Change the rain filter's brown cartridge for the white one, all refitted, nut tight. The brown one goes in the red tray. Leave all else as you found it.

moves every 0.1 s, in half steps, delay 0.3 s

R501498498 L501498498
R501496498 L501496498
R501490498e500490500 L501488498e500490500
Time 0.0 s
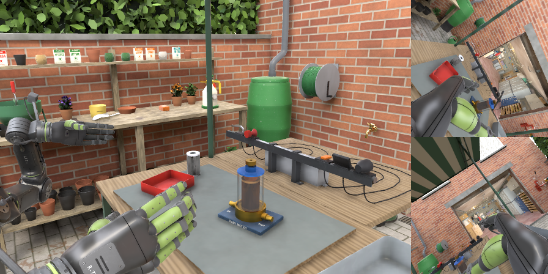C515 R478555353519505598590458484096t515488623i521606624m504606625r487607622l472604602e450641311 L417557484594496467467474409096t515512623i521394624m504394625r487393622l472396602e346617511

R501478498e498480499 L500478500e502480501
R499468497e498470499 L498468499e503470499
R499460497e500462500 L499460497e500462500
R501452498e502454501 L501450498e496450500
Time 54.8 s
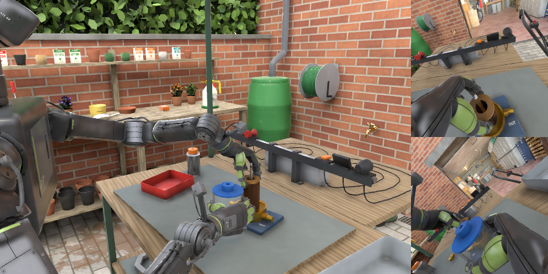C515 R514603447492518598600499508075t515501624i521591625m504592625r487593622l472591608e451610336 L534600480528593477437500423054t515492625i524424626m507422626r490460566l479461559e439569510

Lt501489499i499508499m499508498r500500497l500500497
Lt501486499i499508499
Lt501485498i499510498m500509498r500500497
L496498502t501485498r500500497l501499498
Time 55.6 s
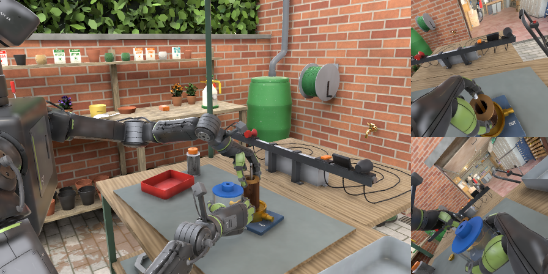C515 R514603447492518598600499508075t515501624i521591625m504592625r487593622l472591608e451610336 L534600480528593477437500423050t515490624i524426625m506424625r490460561l479460555e438569510

L496494499
L498476499r500499498l500499498
L498452499
L498424499e513460500
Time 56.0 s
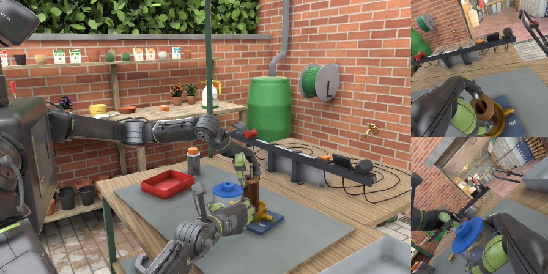C515 R514603447492518598600499508075t515501624i521591625m504592625r487593622l472591608e451610336 L534600480528593477437500423050t515490624i524426625m506424625r490459558l479460553e438569510

L497404500m500507499r500499499l500499499e516446500
L497394500
L498392499
L498398499
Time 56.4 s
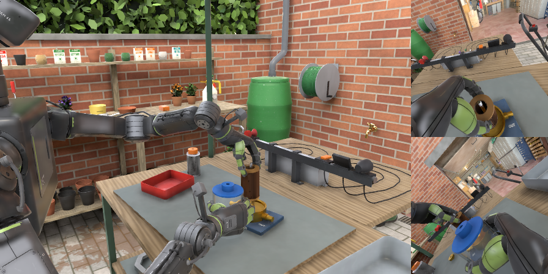C515 R514603447492518598600499508075t515501624i521591625m504592625r487593622l473591608e451611336 L534588480528593477436500423050t515490624i524426625m506424625r490459557l478459551e440564510

L496404502
L489424507500496500500
L478448518502494501500
L455474536500490500500e476490532
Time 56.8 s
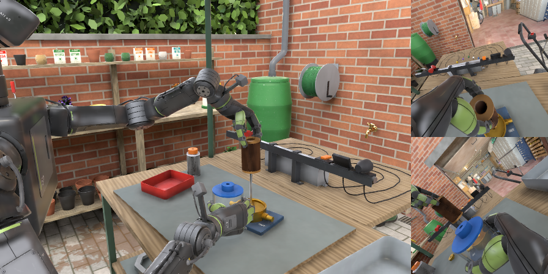C515 R514603447492518598600499508075t515501624i521591625m504592625r487593622l473591608e451611336 L534566480528593477436500423050t515490624i524426625m506424626r490458556l478458551e443552509

L434490555500484500500e458500554
Re504498501 L420504566500482500500e449514559
L417512566500482500500
Rt500534497i501483500l499499501 L420518566500482500500
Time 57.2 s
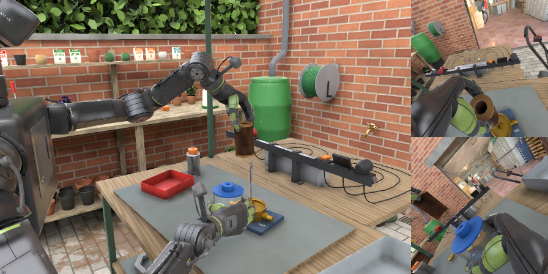C515 R514603447492518598600500508075t515501624i521591625m504592625r487593622l473591608e451611336 L527557486529593479441500419050t515490624i524426625m506424626r490458556l478458551e442547511

L421524564500482500500
L419528563499482502500
Rm500491499l500497501 L419528563499482502500
L422530563502482501500e426510540
